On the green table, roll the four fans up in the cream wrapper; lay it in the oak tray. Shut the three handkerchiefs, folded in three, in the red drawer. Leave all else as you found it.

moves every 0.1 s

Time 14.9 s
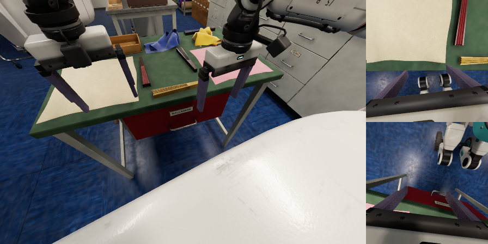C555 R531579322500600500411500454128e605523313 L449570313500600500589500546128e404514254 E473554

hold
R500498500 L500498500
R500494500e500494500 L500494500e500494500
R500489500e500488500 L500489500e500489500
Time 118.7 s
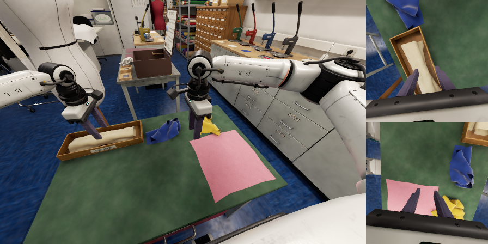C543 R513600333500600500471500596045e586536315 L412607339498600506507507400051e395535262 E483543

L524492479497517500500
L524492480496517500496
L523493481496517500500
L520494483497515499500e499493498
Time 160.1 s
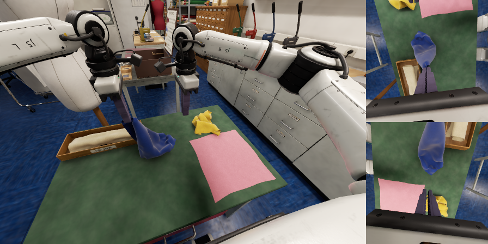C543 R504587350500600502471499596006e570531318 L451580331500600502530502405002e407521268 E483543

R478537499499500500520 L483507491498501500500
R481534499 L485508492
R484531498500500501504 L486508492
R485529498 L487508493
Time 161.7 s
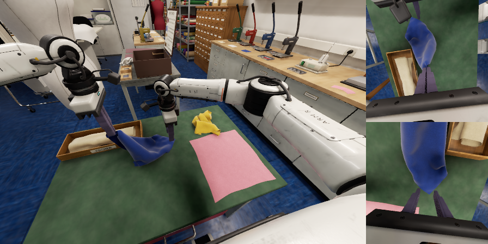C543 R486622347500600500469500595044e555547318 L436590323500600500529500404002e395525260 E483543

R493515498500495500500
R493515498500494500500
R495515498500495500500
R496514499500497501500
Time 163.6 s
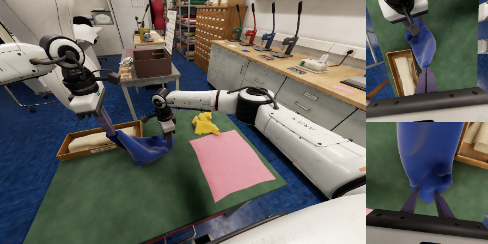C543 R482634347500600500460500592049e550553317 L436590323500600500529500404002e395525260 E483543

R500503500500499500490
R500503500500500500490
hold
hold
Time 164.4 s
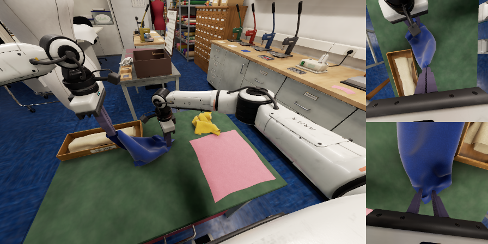C543 R482634347500600500459500591031e550553317 L436590323500600500529500404002e395525260 E483543

R500503500500500500490
R500503500500500500490
hold
R501503500500500500503
hold
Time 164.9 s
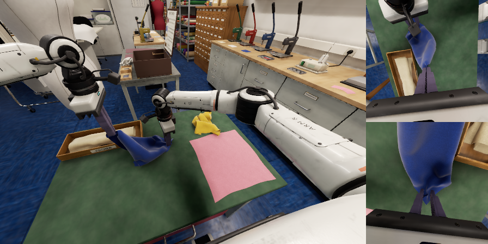C543 R482634347500600500459500591021e550553317 L436590323500600500529500404002e395525260 E483543

R500503500500500500490
R500503500500500500490
R501503499500500500490
R501504499500500500490
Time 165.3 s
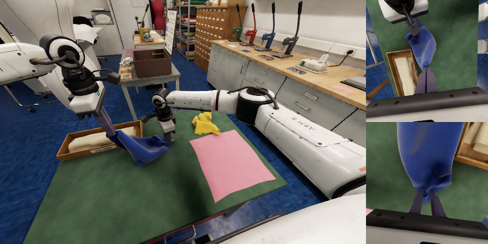C543 R482634347500600500459500591023e550553317 L436590323500600500529500404002e395525260 E483543

R500503500500500499493
R500503501500500499494
R501503500500500500493 L500500501
R501504500500500500493
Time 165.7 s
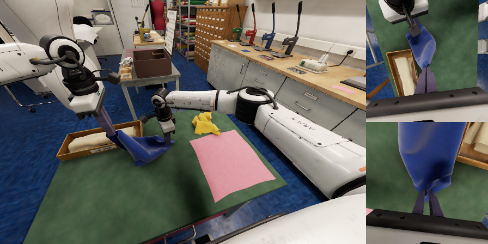C543 R482634347500600500459500591014e550553317 L436590324500600500529500404002e395525260 E483543

R501503500500500500493
hold
hold
R500504500
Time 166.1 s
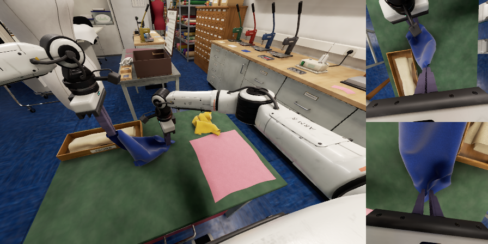C543 R482634346500600500459500591013e550553317 L436589324500600500529500404002e395525261 E483543

hold
R501503500
hold
hold
R501504500
hold
hold
R501503500
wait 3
R500504500
hold
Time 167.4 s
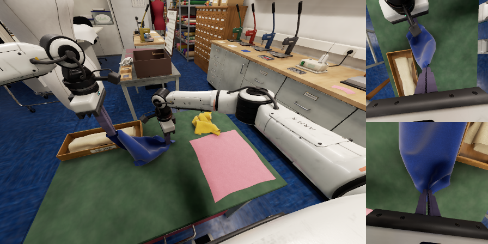C543 R482633346500600500459500591005e550553317 L436589324500600500529500404002e395525261 E483543

R501503500
hold
hold
hold
hold
hold
R500504500
hold
hold
R501503500
hold
hold
R500504500
hold
hold
hold
hold
R501503500
hold
hold
R500504500
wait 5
R501503500
hold
hold
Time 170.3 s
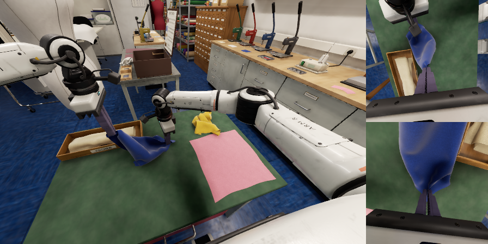C543 R482633346500600500459500591005e550553317 L436589324500600500529500404002e395525261 E483543

R501498500 L500499499
R502493500500501500500 L499498499
R502487500500502500495 L499497498
R502483500500502500500 L499496498
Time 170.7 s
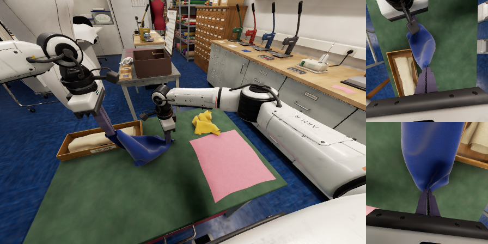C543 R483629346500600500461500592004e551552318 L436588323500600500529500404002e395525260 E483543

R502481499500502500500 L499496497
R503480499499502499500 L499496497
R505477498499502499500 L499495496
R507475497 L499493495
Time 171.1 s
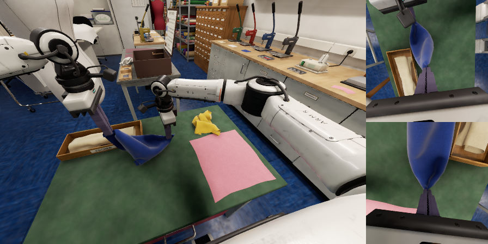C543 R484620346500600500463500593002e553547318 L435586321500600500529500404002e394524259 E483543

R510470495499502500500 L499491493
R513465492 L499490491499500500500
R515462489498502499500 L499489488498500499500
R517460487498503499500 L501489487498500499500
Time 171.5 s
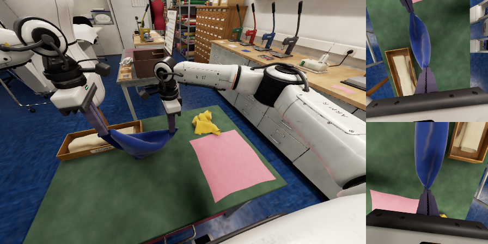C543 R490604342501600498466502594002e560540319 L435582317501600498529498404002e392522256 E483543

R518460485498502499500 L501488486498500500500
R519461484498502499500 L501488485498500500500
R519464483497502499500 L501489484497500499500
R518467482497502499500 L501491484
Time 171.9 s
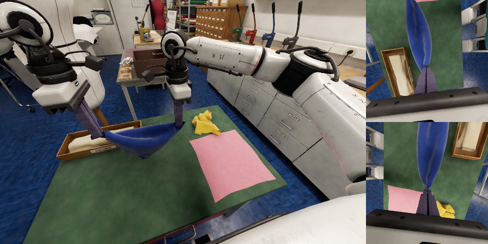C543 R499587335501600496469504595002e569532318 L436577310501600495529495405002e390520254 E483543

R516473482497501498500 L501493484497500499500
R514479482497501498500e510485496 L501494483497500499500
R511486481497501499500e511482495 L502497483497500499500
R510491480497500499500e509488496 L503499482497500499500
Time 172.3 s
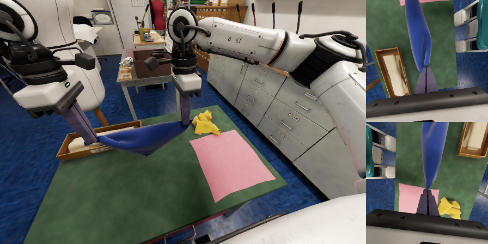C543 R504579327503600493471508595002e574526316 L436575304503600492529492405002e388519250 E483543

R509494479496500499500e509495497 L503500480497500499500
R509495478496500499500 L503500479496500499500
R510495476496500499500 L504500477495500499500e496493491
R510496475495500498500 L504500476495500499500e497488489
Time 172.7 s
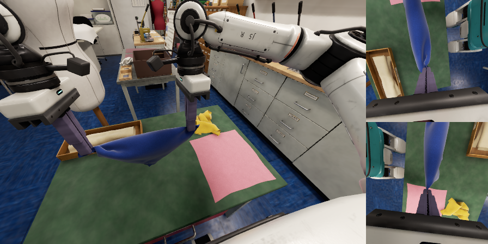C543 R509577316504599487471514595002e579524315 L438575293504599486529486405002e386518247 E483543

R509497477495500498500 L504500478496500499500
R507497480496500499500 L503500480496500499500
R506497484497500499500 L503500484497500499500
R505498487 L502500488498500499500
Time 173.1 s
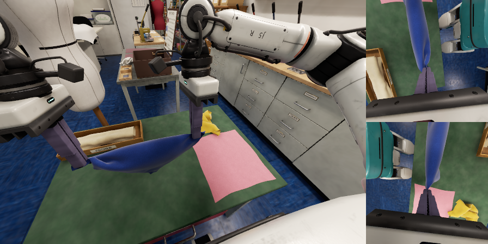C543 R512575308506598482471519594002e581524314 L440575285506598482529481406002e384517243 E483543

R502499493 L501500493
R501500498499500500500
hold
hold
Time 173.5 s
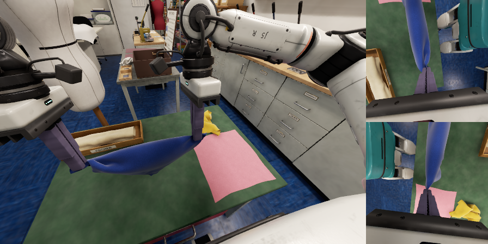C543 R512575307506598481471520594002e582524314 L440574284506598481529480406002e384517242 E483543

hold
hold
hold
hold
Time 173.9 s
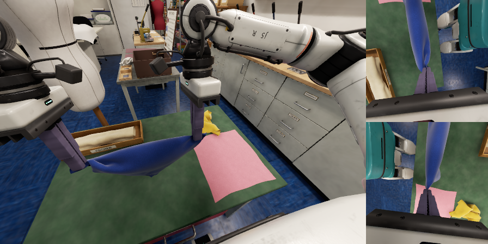C543 R512575307506598481471520594002e582524314 L440575284506598481529480406002e384517243 E483543

hold
hold
hold
hold
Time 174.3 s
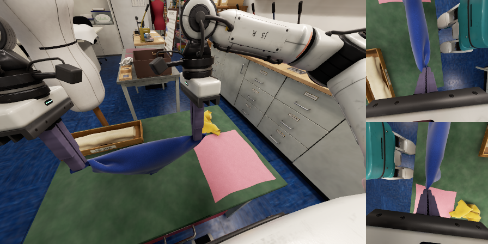C543 R512575307506598481471520594002e582524314 L440575284506598481529480406002e384517243 E483543

hold
hold
hold
hold
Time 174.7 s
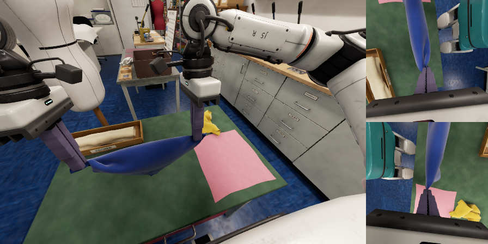C543 R512575307506598481471520594002e582524314 L440575284506598481529480406002e384517243 E483543

hold
hold
hold
R501508497 L501508497
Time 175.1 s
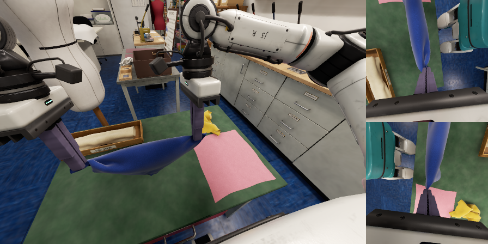C543 R512576307506598481471520594002e582524314 L440575284506598481529480406002e384517243 E483543

R501517494 L502517494
R502522492 L502522492
R503524493 L502523493
R501521497 L501521497
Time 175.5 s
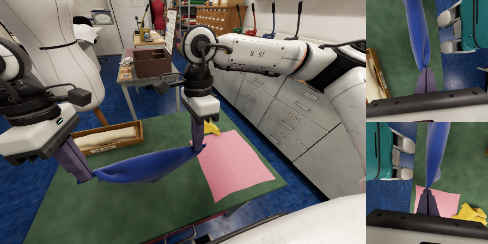C543 R513585304506598481471520594002e583528314 L441584281506598481529480406002e382521242 E483543

R499518503501500500500 L499518503
R496515513502500501500 L496514513502500501500
R494512522504500501500 L493512522504500502500
R492511527505500501500 L492511527505500502500
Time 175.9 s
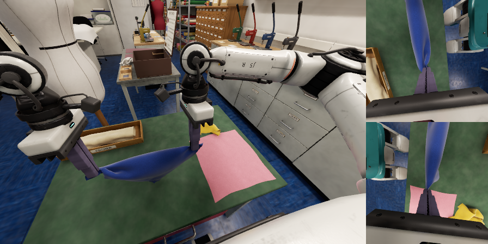C543 R511592310505599485471516594002e583532315 L439591288504599484529484406002e382523244 E483543

R491512528505500501500 L492512528505500501500
R492514526504500502500e494503502 L492515526505500501500
R493517523504500501500e497502501 L493517523504500501500
R494519522504500501500e495506502 L494518521503500501500e504505507
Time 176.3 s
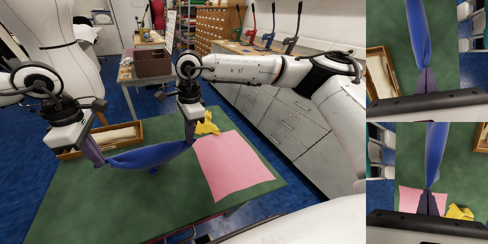C543 R508598321504599490471510595002e580533316 L435597299503599490529490405002e384526248 E483543

R494520521503500501500 L493519521503500501500
R494521520503500501500 L494520521503499501500
R494521520503500501500 L494522520503499501500
R494521520502500501500 L493522520503500501500
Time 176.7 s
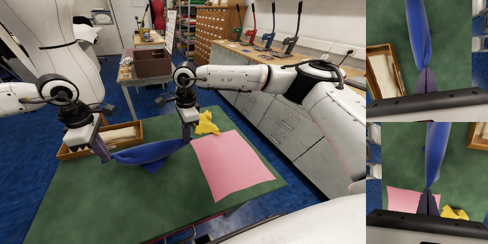C543 R505607330502600494471507595002e577537317 L432607308502600494530493405002e386529252 E483543

R494521520502500501500 L494521520
R495520519 L494519520502500500500
R495518519502500501500 L494518519503500501500
R494518520503500501500 L494519519
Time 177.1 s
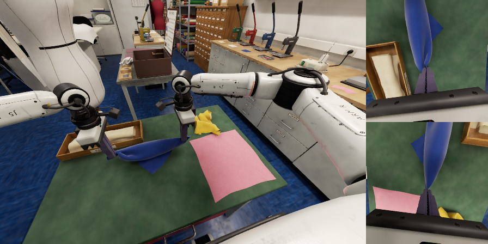C543 R502616339501600496470504595002e573542318 L430615316501600496530496405002e389534256 E483543

R493519520 L494519520502500501500
R494520520502500500500 L494519521
R494518520 L494518520502500500500
R495517518502500501500 L494517518
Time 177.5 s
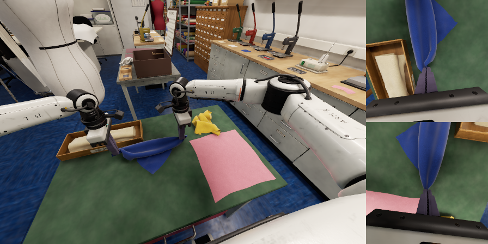C543 R500624347501600498470503595002e567546318 L427623324501600498529498404002e393539260 E483543

R495515516 L495515516502500501500
R496512513 L496512514
R497509511501500500500 L497509510
L498504505501500500500
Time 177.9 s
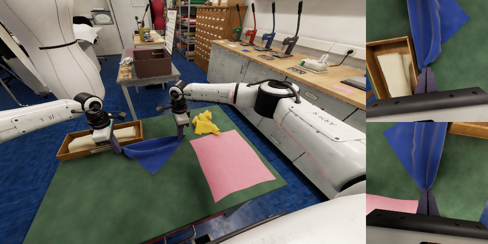C543 R498630353500600499470501595002e563549318 L426629330500600499529499404002e396543264 E483543

R500502501501500500500
R501500500 L500500500
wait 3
R500500500500500500510
R500500500500500500506
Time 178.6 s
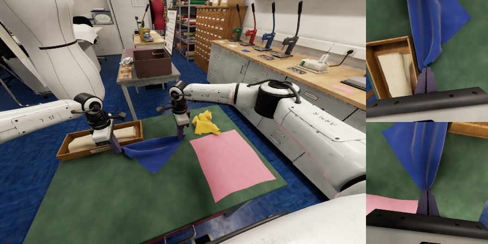C543 R498630353500600500470500595002e563549318 L425629331500600500529500404002e396543264 E483543

R500500500500500500512
hold
hold
hold
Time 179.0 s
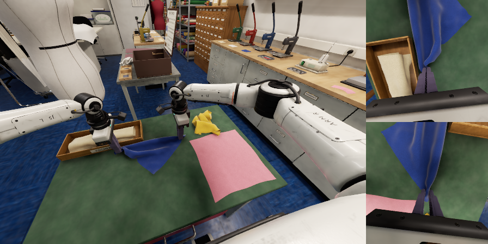C543 R498630353500600500470500595013e563549318 L425629331500600500529500404002e396543264 E483543

hold
hold
R500500500500500500507
hold
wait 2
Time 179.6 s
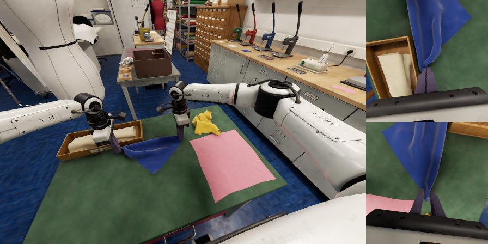C543 R498630353500600500470500595021e563549318 L425629331500600500529500404002e396543264 E483543

R500497500500501500505
R499490499500502500500
R499483497500504500503
R499479496500506500500
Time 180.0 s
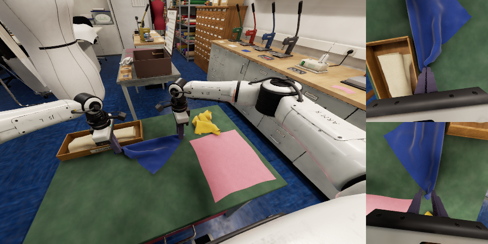C543 R498626352500600500474500596029e564547319 L425629331500600500529500404002e396543264 E483543

R498482495500508500503
R497490492500509500500
R494496488500511500504
R490498484500512500500
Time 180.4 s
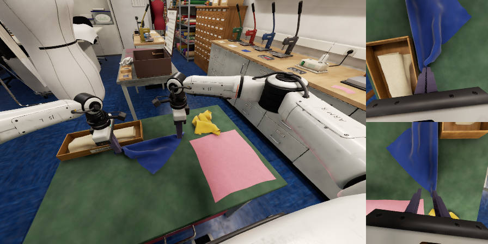C543 R496620349500600500488500599036e565545319 L425629331500600500529500404002e396543264 E483543

R486499480500513500503
R483499477500515500500
R481499475500516500500
R480499473500516500500
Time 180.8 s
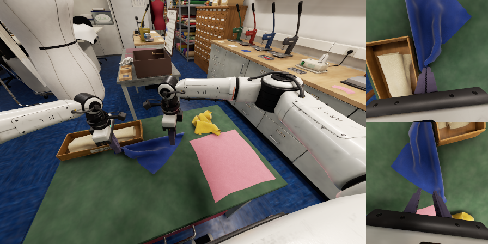C543 R489620339500600500510500599039e561544319 L425629331500600500529500404002e396543264 E483543

R480499473500516500505
R480500474500516500500
R481500475499515500500e485497499
R482500477499514500500
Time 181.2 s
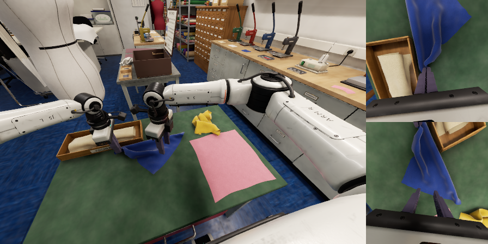C543 R480620327500600500533500594044e554544318 L425629331500600500529500404002e396543264 E483543

R485500481500514501500
R488502484500513501500
R489505486500511500503
R489508487500510500500
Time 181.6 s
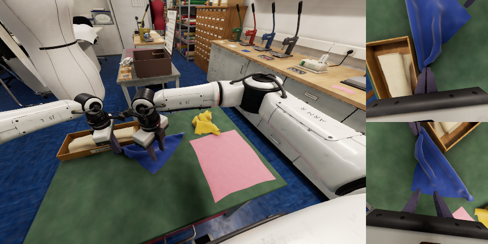C543 R475621320500600500551500586044e549545318 L425629331500600500529500404002e396543264 E483543

R491510489500509500500
R493510491500508500500
R495507495500505500500
hold
